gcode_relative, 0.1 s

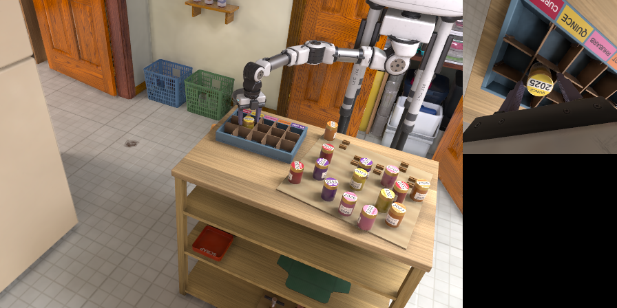R 686 -494 922, 0 0 -100, -71 71 0, 66. Base. Camera 1989 -33 1783, -74 -30 -60, -42 91 6

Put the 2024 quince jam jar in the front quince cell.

G91 G1 X0.0 Y0.0 Z3.5 A0.0 B0.0 C0.0 S66.5
